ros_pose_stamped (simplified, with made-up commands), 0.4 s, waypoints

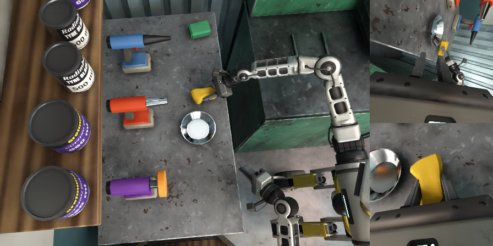R 551 -514 41, 72 9 -69, 13 -99 0, 40. L 449 -169 121, 49 -73 -47, 11 -48 87, 25. Camera 670 -53 1139, -2 -29 -96, -100 8 -1
right_pose: {position: {x: 0.5513, y: -0.5137, z: 0.0410}, orientation: {x: -0.918, y: -0.061, z: -0.392, w: 0.025}}
right_gripper: {position: 0.0403}
left_pose: {position: {x: 0.4495, y: -0.1685, z: 0.1211}, orientation: {x: 0.839, y: 0.178, z: 0.194, w: 0.477}}
left_gripper: {position: 0.0247}

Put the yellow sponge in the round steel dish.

right_pose: {position: {x: 0.5675, y: -0.4523, z: 0.0689}, orientation: {x: -0.914, y: -0.115, z: -0.387, w: 0.049}}
right_gripper: {position: 0.0377}
left_pose: {position: {x: 0.4492, y: -0.1685, z: 0.1213}, orientation: {x: 0.838, y: 0.178, z: 0.194, w: 0.477}}
